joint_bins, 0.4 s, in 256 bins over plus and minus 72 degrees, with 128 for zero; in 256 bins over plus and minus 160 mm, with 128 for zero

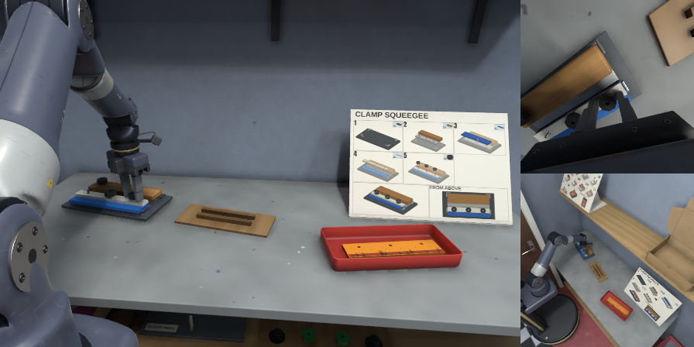R joints -12 59 62 -1 59 -140, 619 113 54, 0 -1 -100, -47 -88 1, 36. Torso joints 528. Base. Camera -174 -291 458, 92 7 -38, 8 -100 1

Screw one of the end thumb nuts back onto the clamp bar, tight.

128 128 128 129 128 107 58 128 128 128 128
